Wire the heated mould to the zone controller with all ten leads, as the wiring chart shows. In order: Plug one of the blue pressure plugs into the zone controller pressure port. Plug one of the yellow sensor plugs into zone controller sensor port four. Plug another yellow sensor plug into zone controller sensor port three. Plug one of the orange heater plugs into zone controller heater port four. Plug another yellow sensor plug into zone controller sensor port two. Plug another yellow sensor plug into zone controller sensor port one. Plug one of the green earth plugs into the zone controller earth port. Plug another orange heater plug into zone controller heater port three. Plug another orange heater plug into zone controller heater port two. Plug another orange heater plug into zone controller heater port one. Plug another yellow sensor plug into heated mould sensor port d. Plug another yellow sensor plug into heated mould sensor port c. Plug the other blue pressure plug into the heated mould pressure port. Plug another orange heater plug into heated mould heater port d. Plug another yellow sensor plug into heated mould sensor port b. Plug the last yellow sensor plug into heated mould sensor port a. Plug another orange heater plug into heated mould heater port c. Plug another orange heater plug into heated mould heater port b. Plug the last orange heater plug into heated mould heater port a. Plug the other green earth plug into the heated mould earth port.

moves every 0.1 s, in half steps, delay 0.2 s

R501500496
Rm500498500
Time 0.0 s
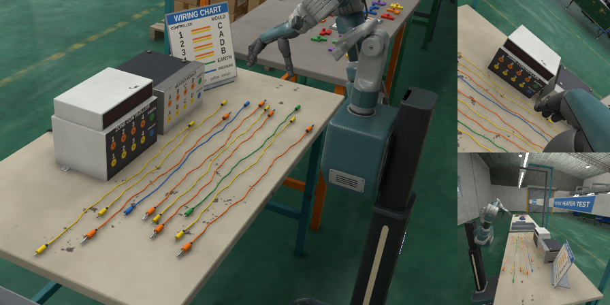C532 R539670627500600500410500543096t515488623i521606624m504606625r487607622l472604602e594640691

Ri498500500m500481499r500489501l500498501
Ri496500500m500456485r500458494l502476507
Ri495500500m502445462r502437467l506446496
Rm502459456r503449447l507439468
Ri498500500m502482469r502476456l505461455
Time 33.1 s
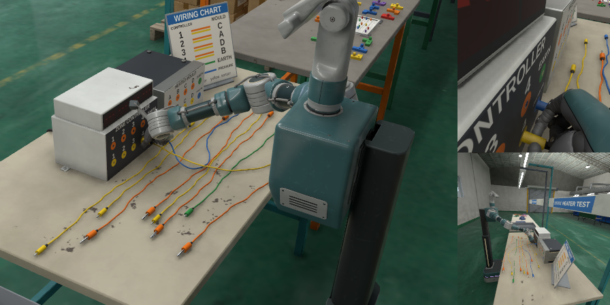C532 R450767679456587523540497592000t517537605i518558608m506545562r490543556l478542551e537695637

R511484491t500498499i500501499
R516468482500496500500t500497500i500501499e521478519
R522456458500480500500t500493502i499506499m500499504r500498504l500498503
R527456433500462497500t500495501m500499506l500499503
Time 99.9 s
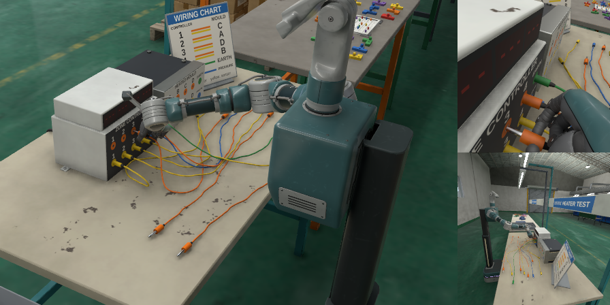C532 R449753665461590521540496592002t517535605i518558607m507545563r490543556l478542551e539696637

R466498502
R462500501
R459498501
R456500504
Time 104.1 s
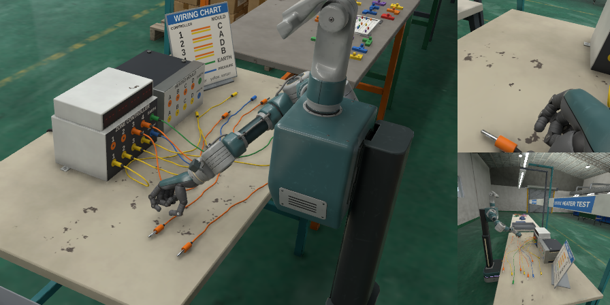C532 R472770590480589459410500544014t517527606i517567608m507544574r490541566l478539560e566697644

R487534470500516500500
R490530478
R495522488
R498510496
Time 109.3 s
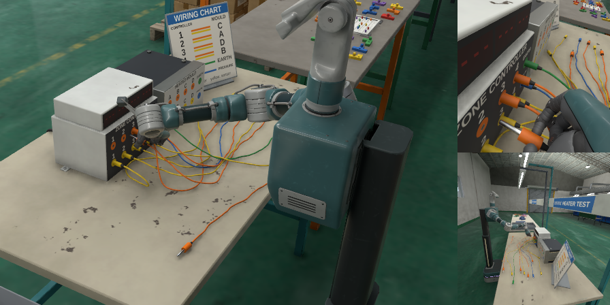C532 R450751650465591521544496590003t520534606i519559609m507545563r490543556l478541551e537702633

R490506499499484499500t499505498i501492496
R490506499499482499500
R489504501500486500500
R490500502
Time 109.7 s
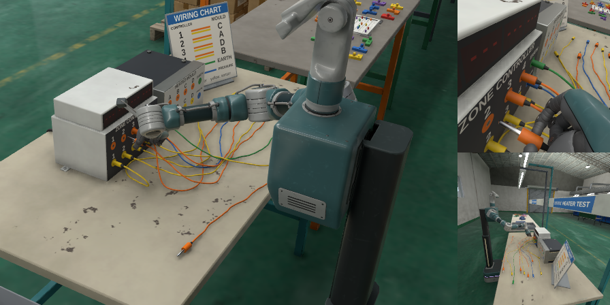C532 R448752650464592518536497593004t520533606i518559609m507545563r490543556l478541551e538702634

R489498504
R489498504500500500500t499505497i502492495
R493498502
hold
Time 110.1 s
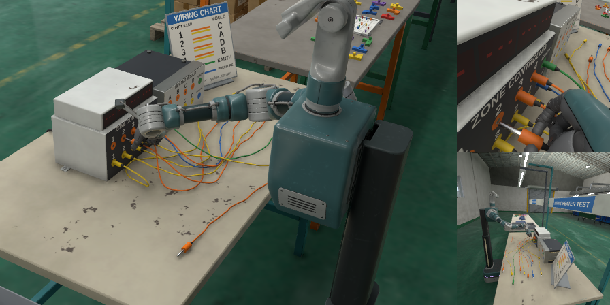C532 R446753651463592516532496595004t519533606i518559609m507545563r490543556l478541551e537702634

Rt499506498i501491495
Rt499508497i501489494
Rt500509496i502488493
Rt501510495i503487492
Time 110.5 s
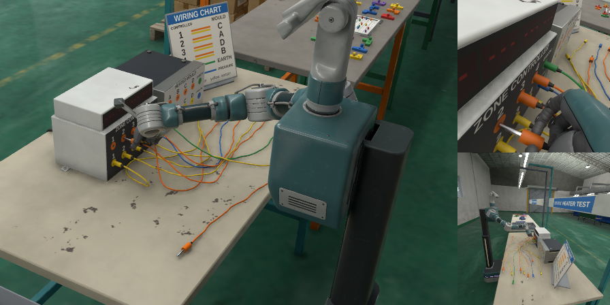C532 R446753652463592516532497595003t518534606i518559608m507545563r490543556l478541551e537701634

R504498493t501512494i503486491
R515498489i501486492
R521498489500502500500i500487492
R518496492500506500500e503496503
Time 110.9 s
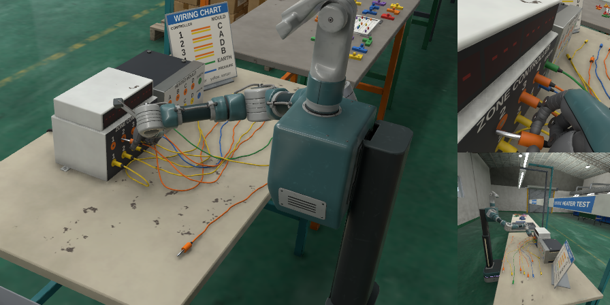C532 R445753651463592516532497595003t516534606i520558608m507545563r490543556l478541551e538702634

R511494496500512500500e493496499
R508492497500516500500e488500495
R507494495500514500500e490502494
R507494495501510501500
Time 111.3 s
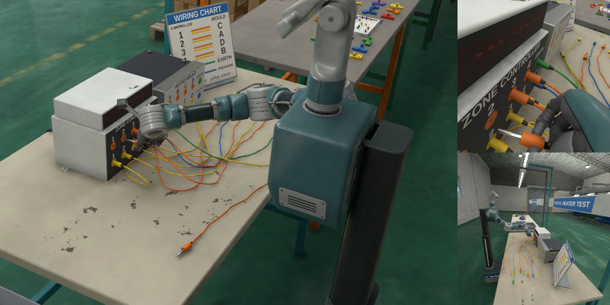C532 R449752650464591518538497593003t516534606i518558608m507545563r490543556l478541551e538701634

R505498497500506500500
hold
hold
hold
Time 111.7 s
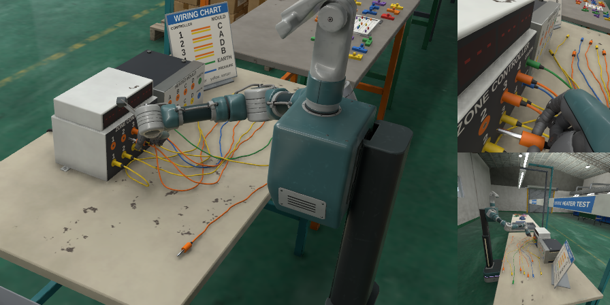C532 R450752650465591520544497590003t516534606i518558608m507545563r490543556l478541551e537702633

R494500498501506499500
R487502499500512497500
R484502500498514496500
R486502501497514495500
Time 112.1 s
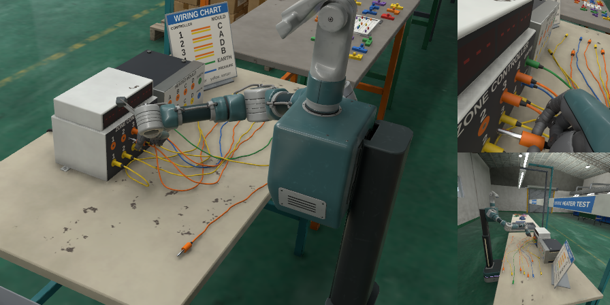C532 R449752650466592521546496589003t516534606i518558608m507545563r490543556l478541551e534702632

R489500501
R492500503
R492498503
R492498503
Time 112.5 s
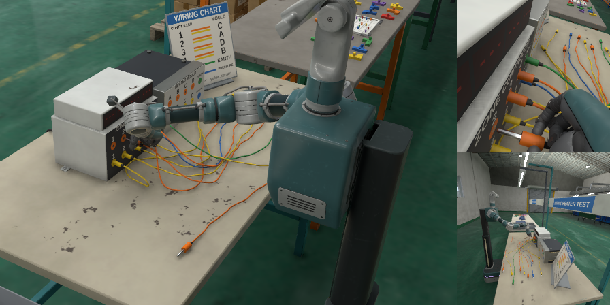C532 R446753651471593522553497585003t516534606i518558608m507545563r490543556l478541551e529702628

R494498500
hold
R500498497
hold
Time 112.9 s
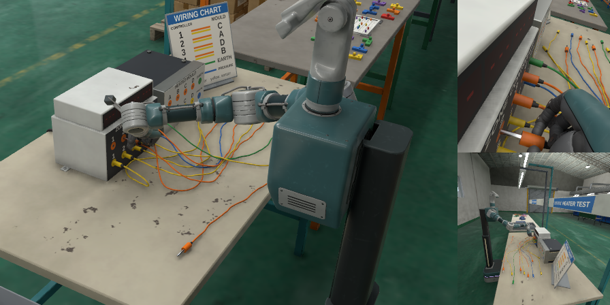C532 R444753652471593522553497585003t516534606i518558608m507545563r490543556l478541551e528702628

Rt501514492i503484490
R499498499t502520488i504479485
R494498498t503521487i505478484
R487498499t503523486i504476483
R482498503t504523486
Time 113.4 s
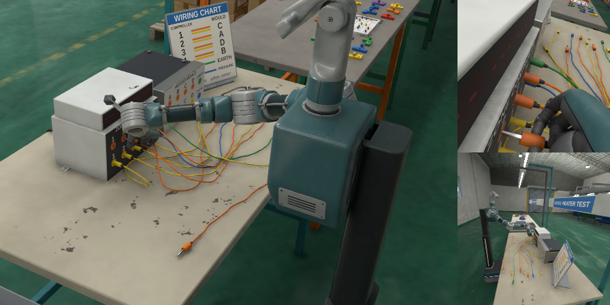C532 R444753652470593522553497585002t515534605i519558608m507545563r490543556l478541551e527701627

R478496507
R472496505
R466500502
R466500499
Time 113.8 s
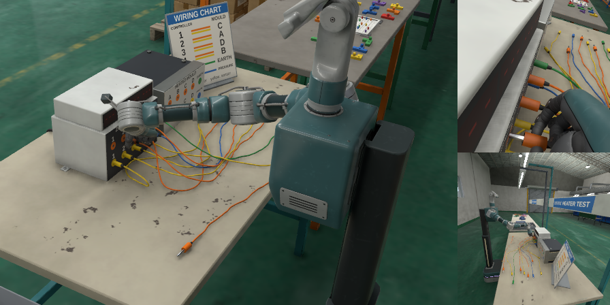C532 R441753654471593522553497584001t512535605i519558608m507545563r490543556l478541551e524701625

R462500501t509521487i505476483
R465500501
R473500497
R477500499
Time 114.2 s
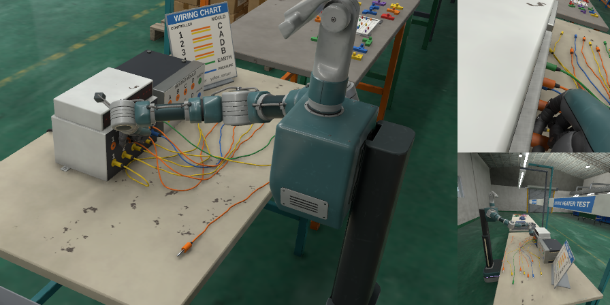C532 R437753655471593523554496584001t511536604i518559608m507545563r490543556l478541551e519700621

R486500501
R495500503
R495500503
hold
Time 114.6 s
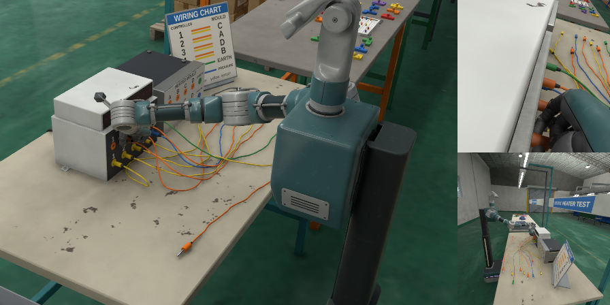C532 R437753655470593523553497584001t512536604i518559608m507545563r490543556l478541551e520700622

hold
R497500497t507516491i504481488
R502500494t502506498i501492497e503496508
R502500494t499500500i500499500
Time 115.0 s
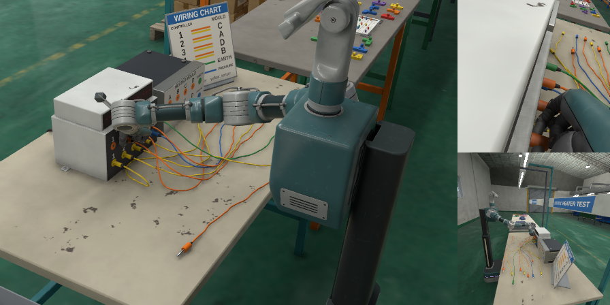C532 R438753655470593522553497585001t512536604i518559608m507545563r490543556l478541551e521700623

R505498494t499499500i500501500
R511486491t500498500
R519472485501498499500t500497500i500500499
R537462461500484500500t500494501i499504499m500499502r500499501l500499501
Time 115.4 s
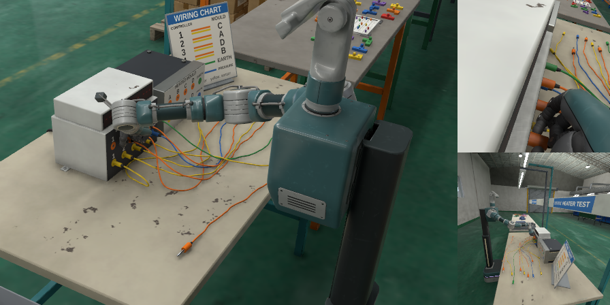C532 R438752654470593522553497585004t511535605i518562609m507545563r490543556l478541551e522700625

R554464436499468501500t503494501i499506498m500499506r500499502l501498503
R566480422497456503500t504495501i499505499m500498507r500498506l501498505e585502552
R567500415497450503500t505498501i500502500m500499507r500499504e585502543
R564512410499448501500t503499501m500500506e581502535
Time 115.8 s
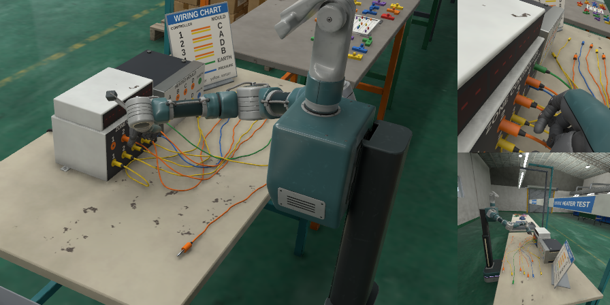C532 R448745643465593515534498594012t514528606i517567607m507544568r490541558l479539554e536700634

R563514408497448503500r500498503l500500502e574500528
R563512408496450502500r500498503e571496525
R564512410496450502500t501500500r500499503l500500502
R563510411497448503500r500500502
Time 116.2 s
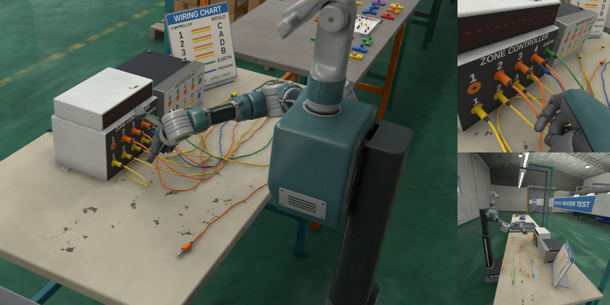C532 R461748624461592500497499600013t516527607i517567608m507544574r490539563l478539557e553700641

R563512411497448503500l500500502
R560514411497448503500r500501501e556488512
R559516413496450502500r500501501e552486511
R557520414496450502500l501500501e550490507
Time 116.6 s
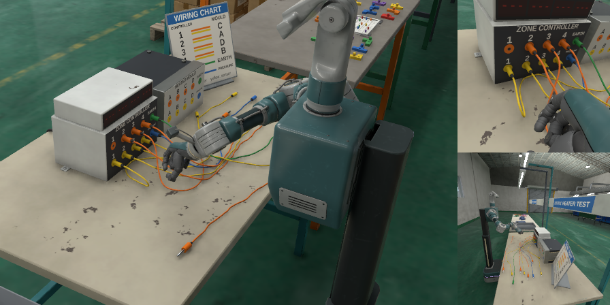C532 R474751605462591483460500592013t517527607i517567608m507544574r490540565l478539559e565699643

R559528413497448503500r500500501e547494504
R556536416497448503500e540498500
R550542419497450503500e531502498
R537548428497458503500
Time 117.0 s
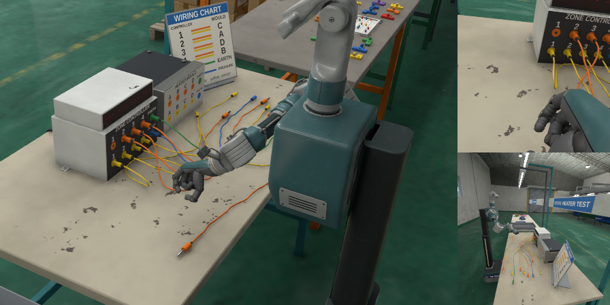C532 R487757586470590469428500570013t517527607i517567608m507544574r490540566l479539560e574698644

R523552441497466503500
R509546460499480501500
R501532477
R499516489
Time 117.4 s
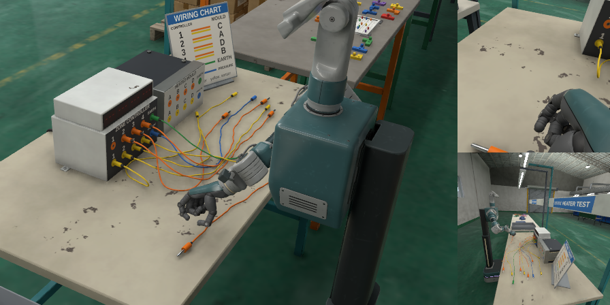C532 R493768574478589461413500550013t517527607i517567608m507544574r490540566l479539560e576702642

R500504494500500500500
R500500497
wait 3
R495510485
R490522472
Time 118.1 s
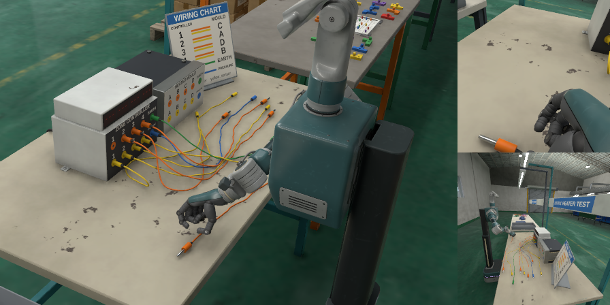C532 R492770572478589461413500549013t517527607i517567608m507544574r490540566l479539560e575704641

R488532468
R488534471e478528483
R493528478e484520488
R498520487e494512492
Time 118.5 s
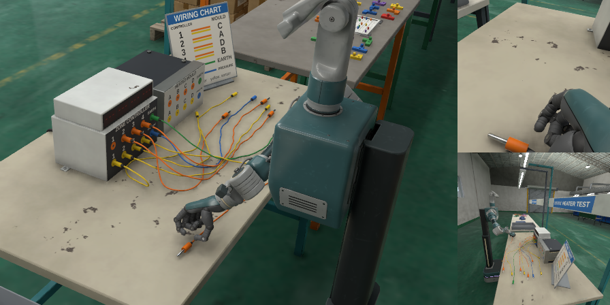C532 R490775567478589461413500549013t517527607i517567608m507544574r490540566l479539560e570710637

R501512496
hold
R500500497
hold
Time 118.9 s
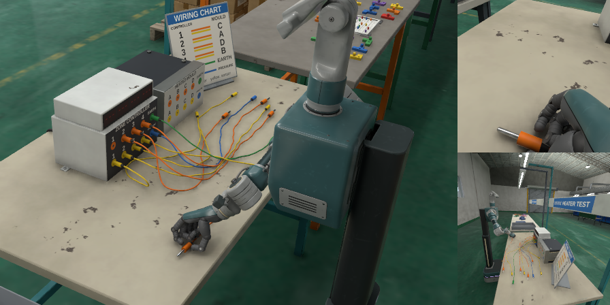C532 R490779565478589461413500549013t517527607i517567608m507544574r490540566l479539560e569712636

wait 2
R500498497t500505500i500495500
hold
R500500497i500495500
R500504497i500495500
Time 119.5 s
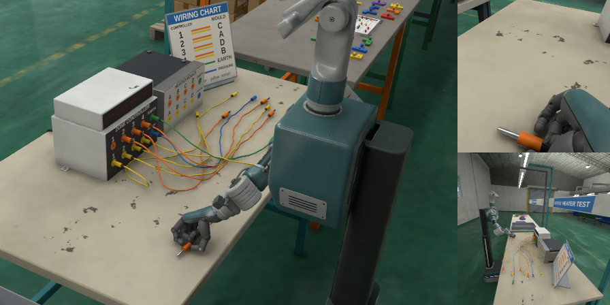C532 R489779565478589461413500549008t517530607i518564608m507544574r490540566l479539560e569712636

Rt500501500i501495500
Ri501495500
Rt501502498i501496498r500500499l500500499
R501498499t501508495i501492495m500500497r500500497l500500497
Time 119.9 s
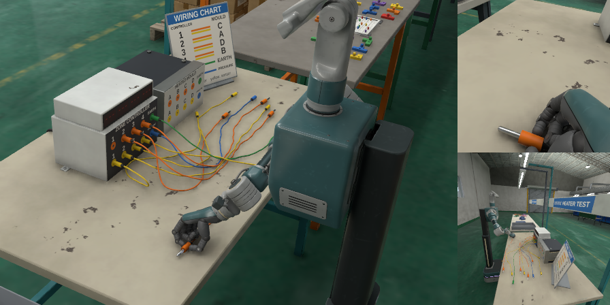C532 R489780565478589461413500549005t517532607i518559608m507544574r490540566l479539560e569713636

R501482499t501513493i502489492
R499462501500504500500m500500497r500500497l501500497
R490434518500520500500t501513494i502487493m500500497r500500497l501501497
R479414535501536499500m500500497r500500497e488482511
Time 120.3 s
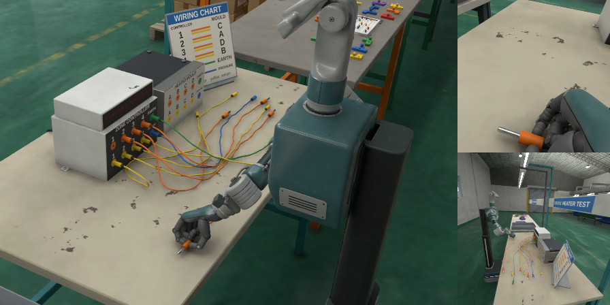C532 R489776566477589461414500550003t518533605i518558607m507544571r490540563l479539557e569711637

R469416556501548499500m500500497r500500497l500500498e478482510
R459432570503552497500t504513493i494489494m500500497r500500497l500500498
R454450582503554497500
R450460587504554498500t506513493m500500497r500501498l500501498
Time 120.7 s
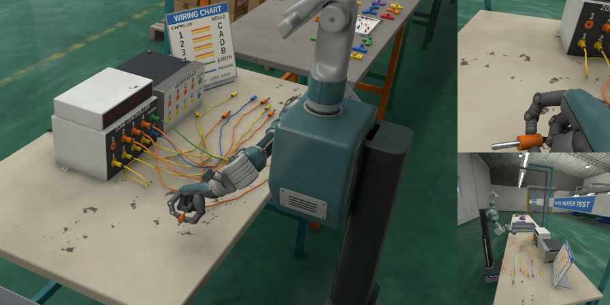C532 R482759578467590471434501575001t514534606i527555607m507544567r490540559l479540554e565708638

R449470588504554498500i494489493m500500497e464494498
R446476591503554497500e460494497
R445480593501554499500t507513492i496487492m500501498r499501499l500501499e458498493
R446480591503554500500i499487492e455500490
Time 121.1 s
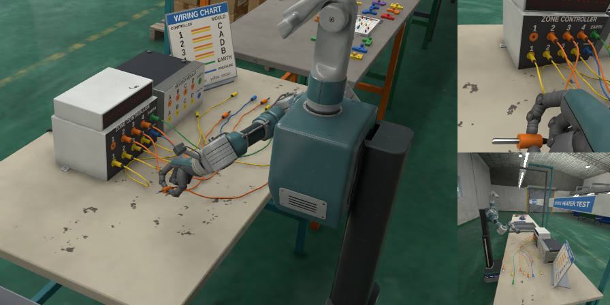C532 R471752598460591487469500595002t516534607i522558608m507544564r490541558l479541552e558708638

R446480591504554498500e448498486
R445480593504554498500i503488493r500501499e444498482
R443482591504554498500e439496478
R443488588504552498500e435494474
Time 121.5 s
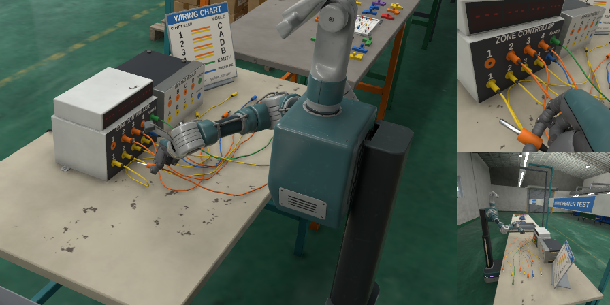C532 R459748619459591505509499600003t521534606i520558608m507545562r490541557l478541551e547707635

R444506576503544500500t501513493i496486490r500501499e434498469
R447522557503536500500e440502465
R462526533503520500500
R477522514i503488494
